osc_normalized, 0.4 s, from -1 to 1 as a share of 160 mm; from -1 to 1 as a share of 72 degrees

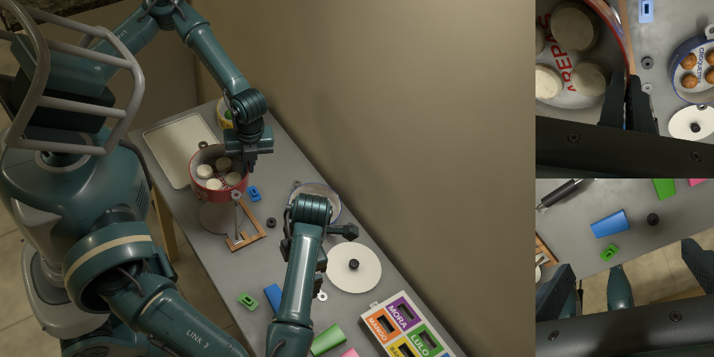R 380 -280 247, 1 0 -100, -12 -99 0, 110. L 405 31 208, 0 0 -100, 95 -31 0, 4. Base. Camera 63 -684 1214, 29 53 -80, 90 -44 4

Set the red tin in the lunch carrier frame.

[0.000, 0.000, 0.000, 0.000, 0.000, 0.000, -1.00, -0.005, 0.002, -0.137, 0.006, 0.000, 0.003, 1.00, 0.000, 0.000, 0.000]
